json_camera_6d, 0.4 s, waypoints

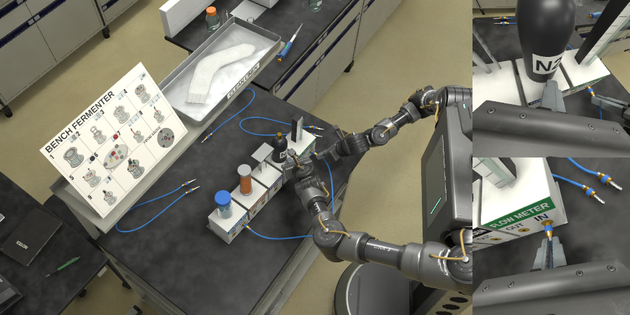R 348 -7 1913, -52 21 83, 66 -52 55, 8. L 209 14 1821, -22 -28 93, 94 -30 13, 0. Base. Camera 1659, -7 -56 -83
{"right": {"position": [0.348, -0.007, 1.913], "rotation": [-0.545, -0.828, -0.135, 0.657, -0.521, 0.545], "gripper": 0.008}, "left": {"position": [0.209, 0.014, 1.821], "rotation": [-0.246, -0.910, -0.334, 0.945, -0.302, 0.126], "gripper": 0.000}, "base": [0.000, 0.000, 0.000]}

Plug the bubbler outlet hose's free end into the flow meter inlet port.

{"right": {"position": [0.329, -0.020, 1.926], "rotation": [-0.543, -0.829, -0.136, 0.658, -0.520, 0.545], "gripper": 0.000}, "left": {"position": [0.208, 0.030, 1.837], "rotation": [-0.257, -0.923, -0.286, 0.945, -0.302, 0.127], "gripper": 0.000}, "base": [0.000, 0.000, 0.000]}
